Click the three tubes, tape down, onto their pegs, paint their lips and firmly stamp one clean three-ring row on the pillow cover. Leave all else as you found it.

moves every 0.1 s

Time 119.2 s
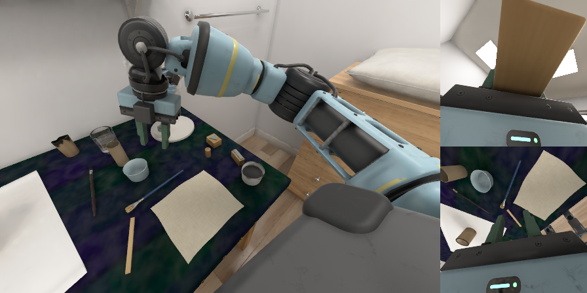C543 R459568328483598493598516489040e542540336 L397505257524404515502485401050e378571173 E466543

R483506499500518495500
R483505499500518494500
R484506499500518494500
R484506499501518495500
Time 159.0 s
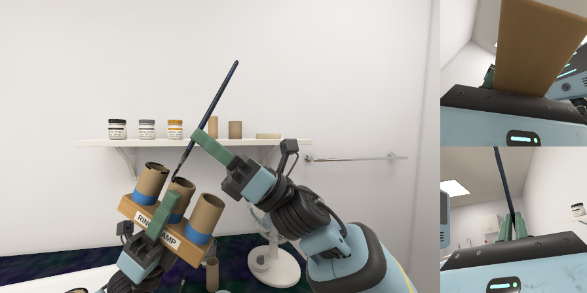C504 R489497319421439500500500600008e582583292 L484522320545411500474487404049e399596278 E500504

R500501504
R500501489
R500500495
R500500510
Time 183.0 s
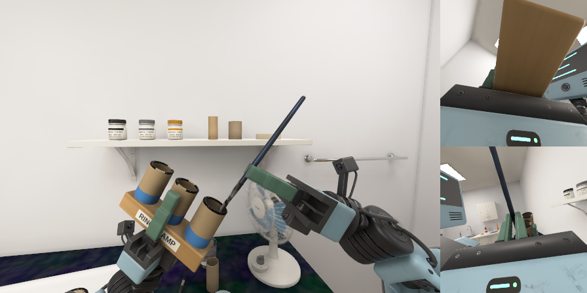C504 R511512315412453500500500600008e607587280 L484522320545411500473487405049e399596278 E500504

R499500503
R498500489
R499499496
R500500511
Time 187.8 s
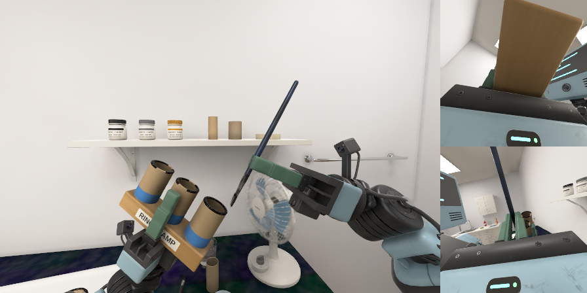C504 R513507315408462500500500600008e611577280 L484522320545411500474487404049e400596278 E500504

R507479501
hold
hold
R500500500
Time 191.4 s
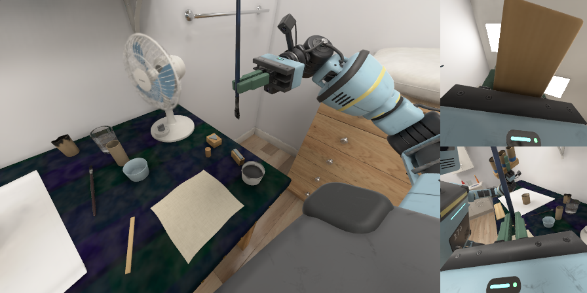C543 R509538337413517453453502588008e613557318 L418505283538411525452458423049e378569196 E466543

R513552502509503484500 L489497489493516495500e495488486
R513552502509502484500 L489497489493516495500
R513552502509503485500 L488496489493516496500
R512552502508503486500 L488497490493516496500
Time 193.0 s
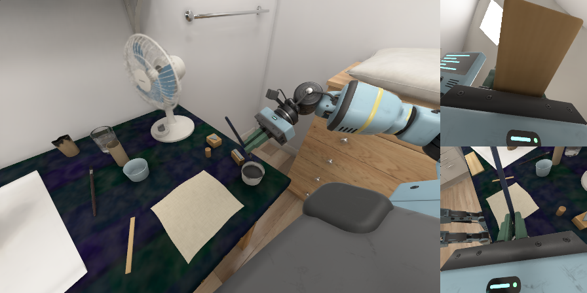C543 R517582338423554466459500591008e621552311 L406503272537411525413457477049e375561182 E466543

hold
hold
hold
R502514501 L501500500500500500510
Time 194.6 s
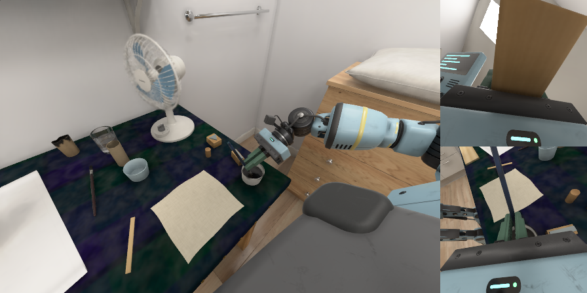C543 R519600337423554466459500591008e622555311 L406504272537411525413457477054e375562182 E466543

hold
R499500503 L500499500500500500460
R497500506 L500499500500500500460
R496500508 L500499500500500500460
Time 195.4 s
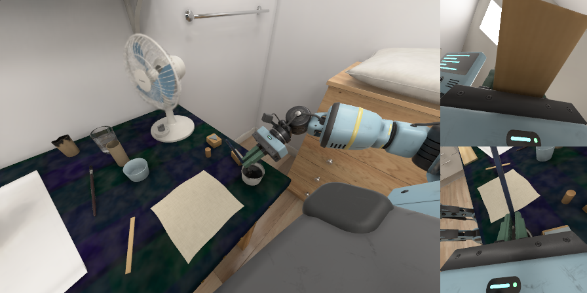C543 R518600339423554466459500591008e620558311 L406504272537411525413457477049e375562182 E466543

R503499494
R501499497
R499500502
R497501506 L500500500
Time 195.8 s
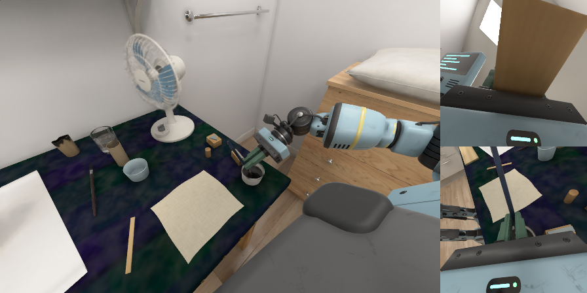C543 R519600339423554466459500591008e621557311 L406504272537411525413457477049e375562182 E466543

R497499506
R499492503
R501486500
R501485497
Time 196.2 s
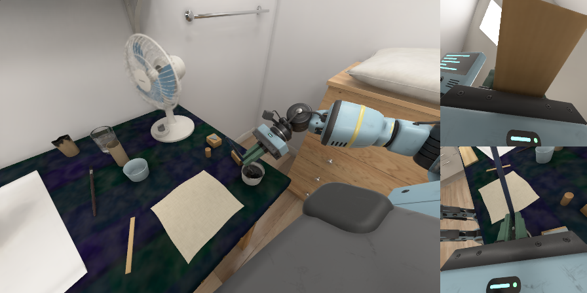C543 R518597340423554466459500591008e620557312 L406504272537411525413457477049e375562182 E466543

R501487497
R501491498
R501495500
R500497500
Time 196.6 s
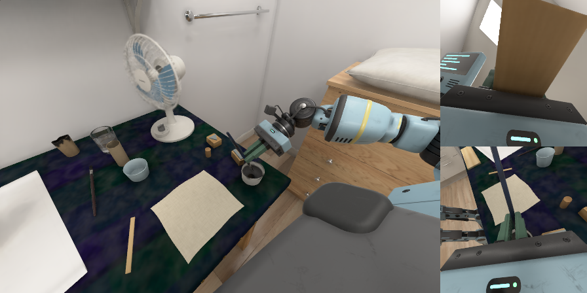C543 R519593339423554466459500591008e621555311 L406504272537411525413457477049e375562182 E466543

R500497500
R500497500
R500497500
R500497500
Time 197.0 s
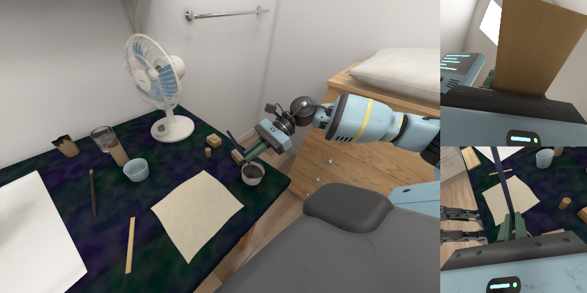C543 R519592339423554466459500591008e621554311 L406504272537411525413457477049e375562182 E466543

R500497500
R500497500
R500498500
R500498500
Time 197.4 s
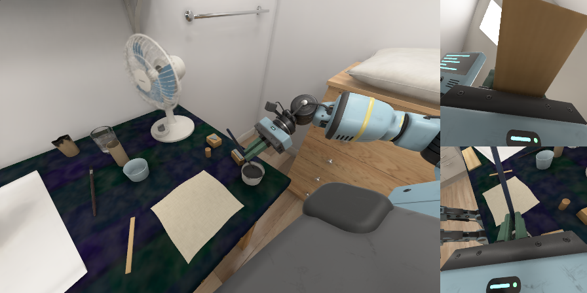C543 R519591339423554466459500591008e621554311 L406504272537411525413457477049e375562182 E466543

R500497500
R500497500
R500497500
R500497500
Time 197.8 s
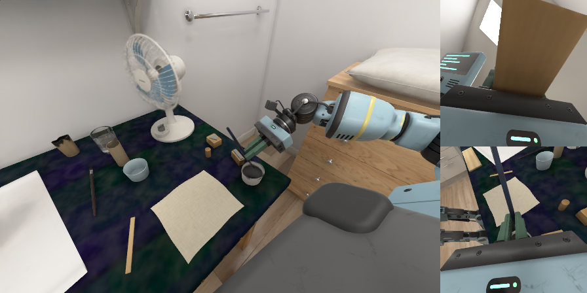C543 R518590339423554466459500591008e621554311 L406504272537411525413457477049e375562182 E466543

R500497500
R500497500
R500497500
R501495500
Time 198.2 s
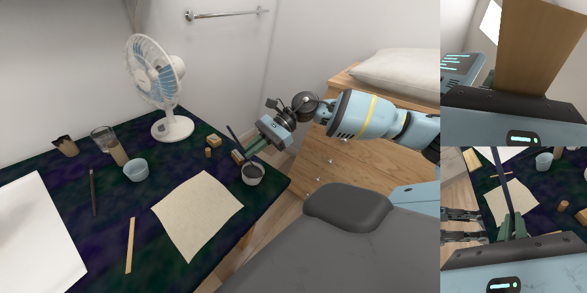C543 R518588339423554466459500591008e621553311 L406504272537411525413457477049e375562182 E466543

R501491500 L503499502
R500482500 L513501511e500501512
R499472499500500501500 L525503521e502506526
R496463498498499504500 L534505530e505510537
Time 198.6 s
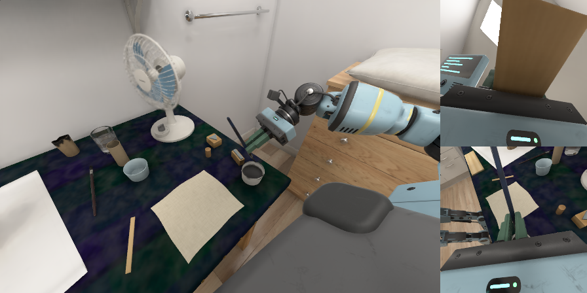C543 R519581339423554466459500591008e622551311 L411504277537411525413457476049e375563188 E466543

R493456496496499507500 L539506535e508512543
R488451492494498511500e497499504 L541506537e512512546
R484447489492498514500 L540506536e515512545
R483445488491497516500 L536505531e515509538
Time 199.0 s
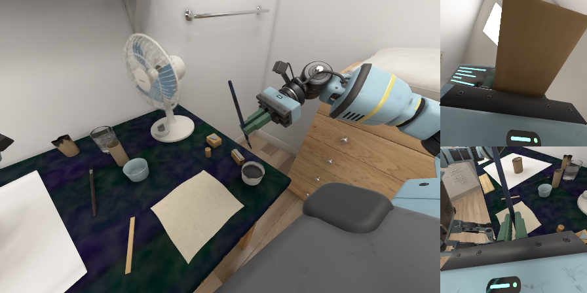C543 R514560336417539460457501590008e620551313 L428507292537410525413457477049e380568207 E466543

R483445488491497516500 L529504525e513506530
R483444489491498516500 L516502514
R484444489491498516500 L505501504
R484444488491497516500
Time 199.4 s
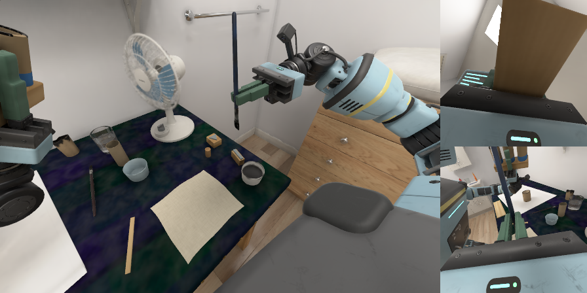C543 R507536330413513453453502588008e615556317 L436508299537411525413457477049e384570216 E466543

R484444488491497516500
R484444489491498516500
R485445489491498516500
R485444489491498516500e470506517
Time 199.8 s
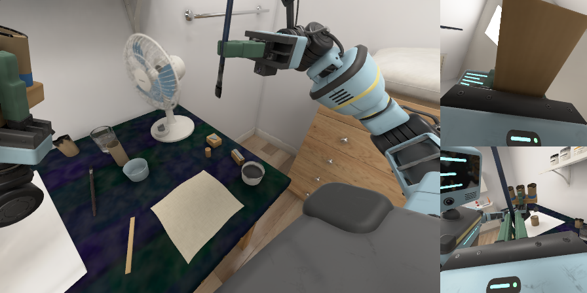C543 R500512325415487449449502586008e604561324 L436508299537411525413457477049e384570216 E466543

R484445489492497516500e468504517
R481449486492498515500
R476453483492498513500
R470461479494498511500
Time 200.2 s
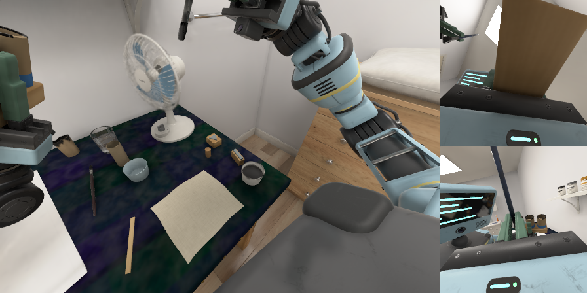C543 R491490319422463449445501583008e589562331 L436509299537411525413457477049e384570216 E466543

R464469475496499508500 L500499500
R459480472497500505500
R457489471498500503500
R456495470
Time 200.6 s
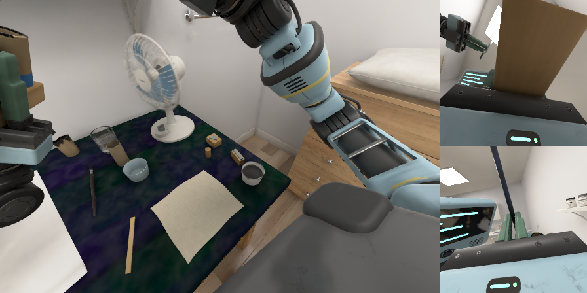C543 R475480308427453450444500583008e570559336 L436509299537411525413457477049e384570216 E466543

R457497470
R462498473
R469499479
R482500488
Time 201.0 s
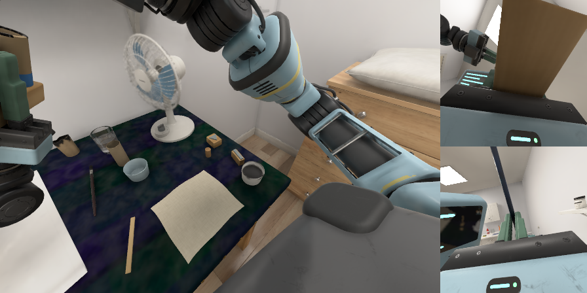C543 R458479297427453450444500583008e556553338 L436509299537411525413457477049e384570216 E466543

hold
hold
hold
hold
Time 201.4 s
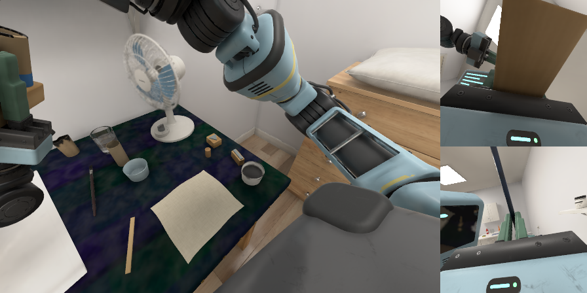C543 R457479296427453450444500583008e555552338 L436509299537411525413457477049e384570216 E466543

hold
L500499500
hold
hold
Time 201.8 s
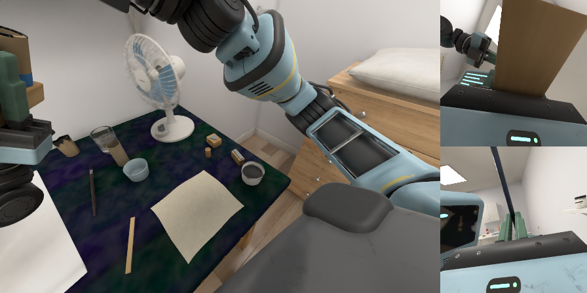C543 R457479296427453450444500583008e555552338 L436508299537411525413457477049e384570216 E466543

E507491
L500499500 E528467
E558434
E585403
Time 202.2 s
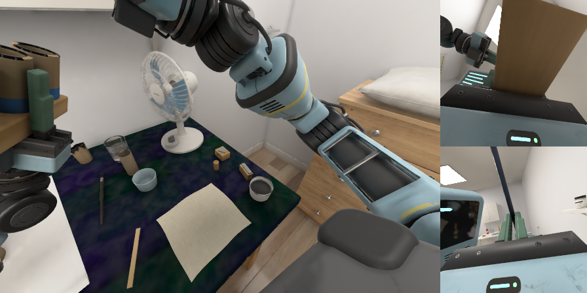C537 R463481298422453458452500588008e565554331 L443511304540411522411457485049e383572226 E471537

E601386
E600387
E582407
E552441
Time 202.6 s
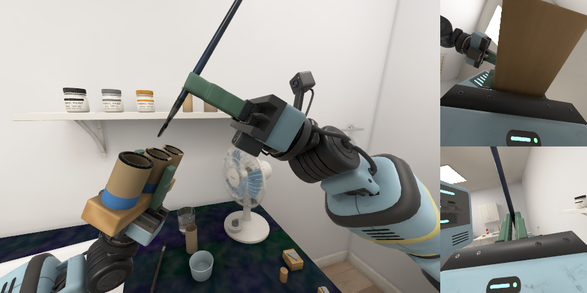C510 R493490306412453492491500600008e600564295 L477520318545411504412457522049e391582271 E495510

hold
L500499500
hold
hold
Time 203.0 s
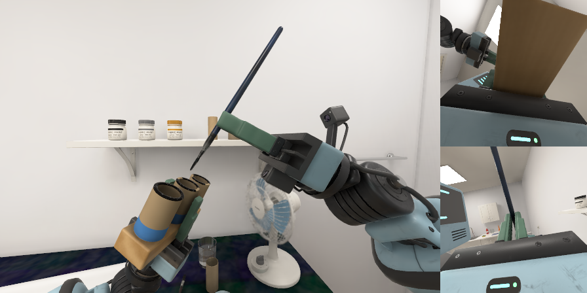C504 R500493306412453500500500600008e605566286 L485522320545411500415457529049e395584280 E500504

hold
hold
R492516502500500496500
R485529504500500494500
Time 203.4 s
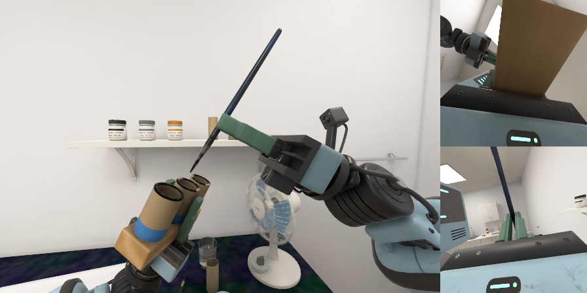C504 R499495306410455500500500600008e605566286 L485522320545411500415457529049e395584281 E500504

R487526507500500496500
R492515506500500498500
R497506495
R499503487
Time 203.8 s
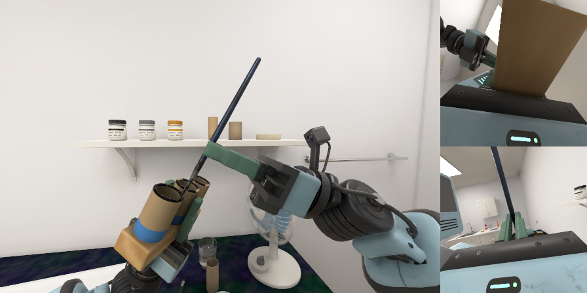C504 R495502308409459500500500600008e604569286 L485523320545411499415457530050e395584280 E500504

R499502497
R499502511
R499502504
R499502490
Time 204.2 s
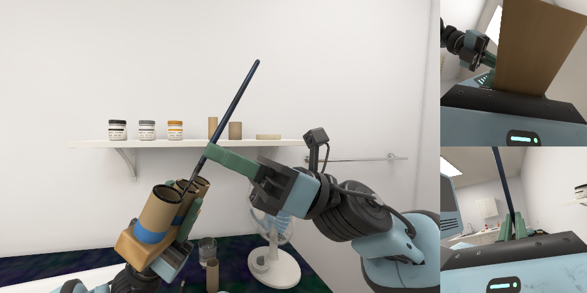C504 R495503308409458500500500600008e604570286 L485523320545411500415457530050e395584280 E500504

R500501496
R499501509
R499502504
R499502490
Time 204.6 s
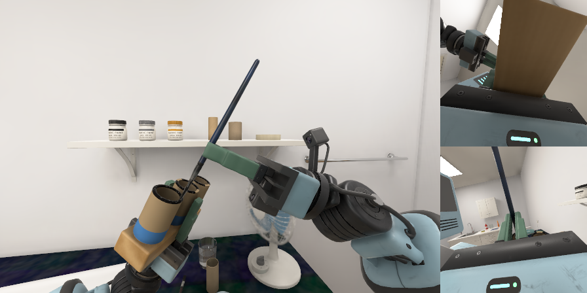C504 R495503308409458500500500600008e604570286 L485523320545411500415457530049e395584280 E500504

R500501496
R499501509
R499502504
R499502490
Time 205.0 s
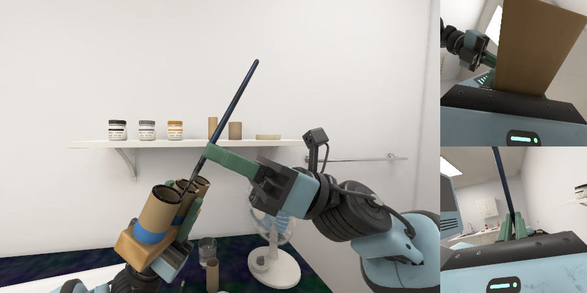C504 R495503308409458500500500600008e604570286 L485523320545411500415457530049e395584280 E500504

R500501496
R499501509
R499502504
R499502490
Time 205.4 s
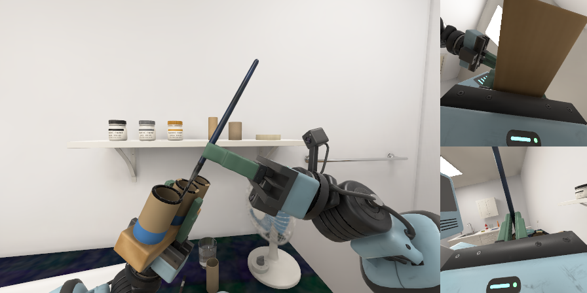C504 R495503308409458500500500600008e604570286 L485523320545411500415457530049e395584280 E500504

R500501496
R499501509
R498502504
R497502490
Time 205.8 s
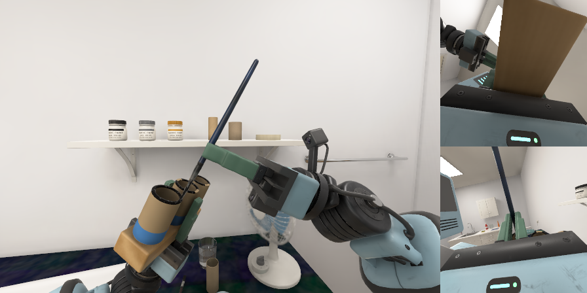C504 R495503308409458500500500600008e603570286 L484523320545411500415457530049e395584280 E500504

R498500496
R499501509
R499502504
R500501489
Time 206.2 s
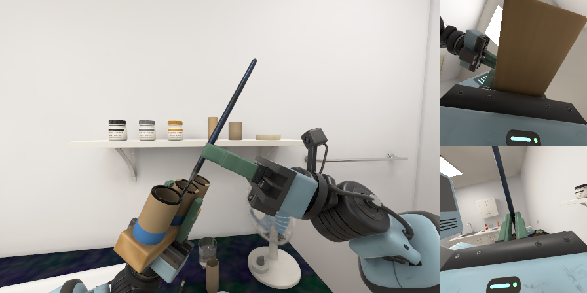C504 R494503308409458500500500600008e603570286 L484523320545411500415457530049e395584280 E500504

R503495490
R504488501
R494473507
R483462505
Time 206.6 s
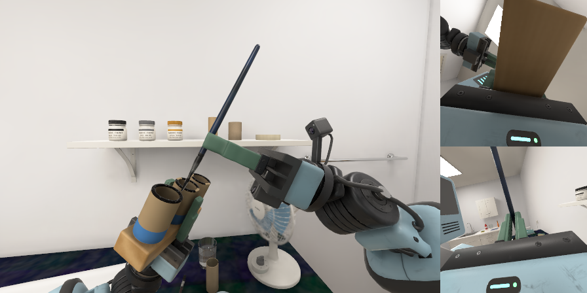C504 R494497307409459500500500600008e603564287 L485522320545411500415457530049e395584281 E500504

R485472501
R494489499
hold
hold
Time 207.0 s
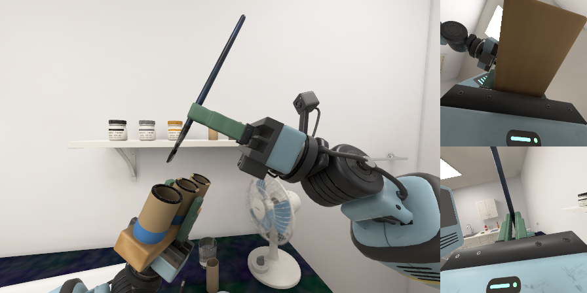C504 R490490307409459500500500600008e600557289 L485522320545411500415457530049e395584281 E500504

R495513497500500501500
R489525496500500502500
R490523501
R494514504
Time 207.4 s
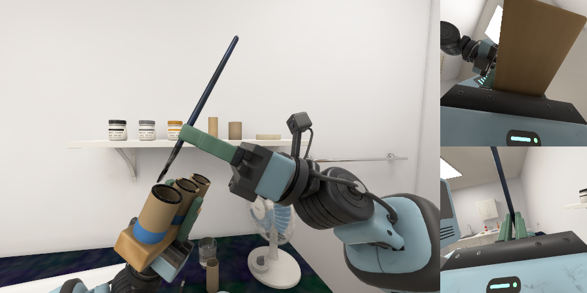C504 R487497307410457500500500600008e598564290 L485522320545411500415457530049e395584281 E500504

R497506496
R499502487
R499501497
R500501512
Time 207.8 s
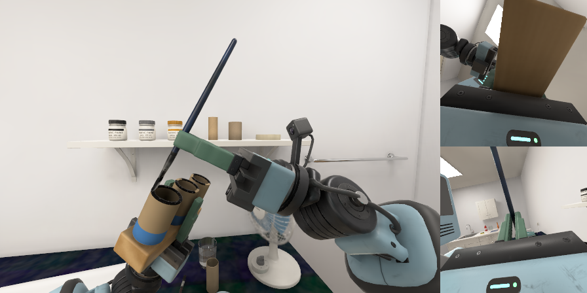C504 R487499305410457500500500600008e599564290 L485522321545411500415457530050e395584281 E500504

R500502505
R500502490
R500501496
R500500510
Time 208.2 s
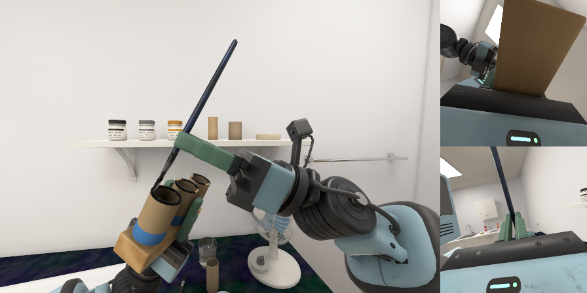C504 R487499305410457500500500600008e598565290 L485522320545411500415457529050e395584281 E500504

R499501505
R499502490
R499501496
R500500510
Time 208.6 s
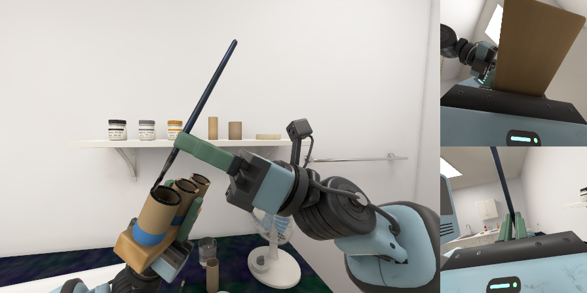C504 R486499305410457500500500600008e598565290 L485522320545411500415457529050e395584281 E500504

R499501505
R499502490
R500501496
R500501510
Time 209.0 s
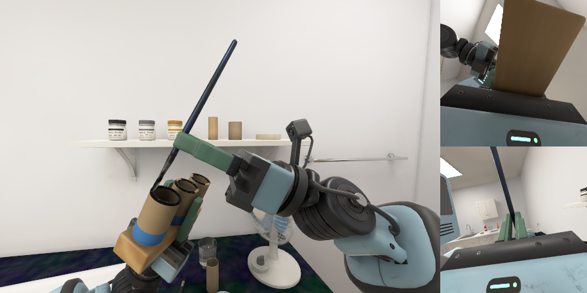C504 R486499305410457500500500600008e598565290 L485522320545411499415457529050e395584281 E500504

R499502505500500500500
R499502490
R500501496
R500500510
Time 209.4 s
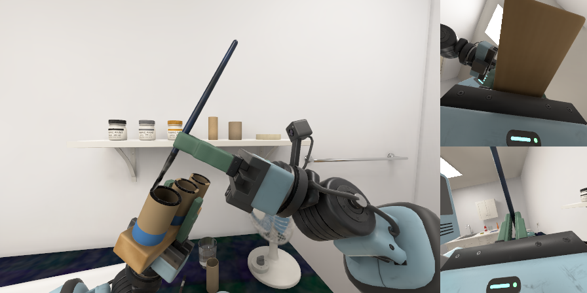C504 R486499305410457500500500600008e598565290 L485522320545411500415457529050e395584281 E500504

R500502505
R501503490
R501502496
R500501510
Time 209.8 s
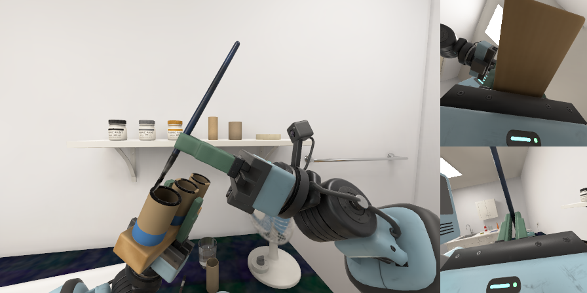C504 R487499305410457500500500600008e598566290 L485522320545411499415457529050e395584281 E500504

R499501505
R500499489
R503492490
R506486504
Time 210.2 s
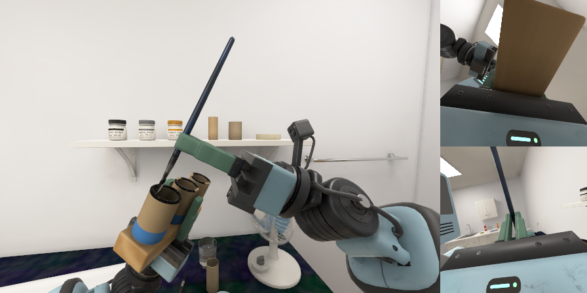C504 R487499305410457500501500600008e599564289 L485522320545411500415457529049e395584281 E500504

R511484523e497496502
R517485535e494500503
R518489535
R514495530
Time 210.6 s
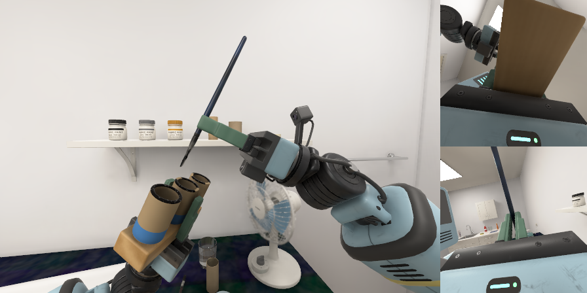C504 R493492317410457500500500600008e597564290 L485522320545411500415457529049e395584280 E500504

R507499518
hold
hold
hold
